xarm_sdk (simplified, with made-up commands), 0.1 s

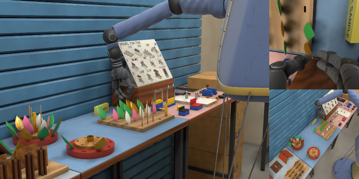R 658 -635 79, -20 -9 -97, 89 -43 -15, 17, tips 0 -21 177, 15 18 178, -15 19 178. Base. Camera 274 1370 503, 16 -97 -19, -99 -16 -1
arm.set_servo_cartesian([658.2, -635.4, 79.1, -171.5, 9.8, 65.7])
arm.set_gripper_position(94)
arm.move_thumb(0.0, -20.9, 176.6)
arm.move_index(15.2, 18.5, 178.1)
arm.move_middle(-15.2, 18.6, 178.4)
base.move(0.0, 0.0, 0.0)

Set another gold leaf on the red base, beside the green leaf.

arm.set_servo_cartesian([648.3, -631.0, 64.1, -167.8, 9.9, 66.3])
arm.set_gripper_position(67)
arm.move_thumb(0.0, -18.9, 176.4)
arm.move_index(15.2, 17.4, 178.1)
arm.move_middle(-15.2, 16.6, 177.7)
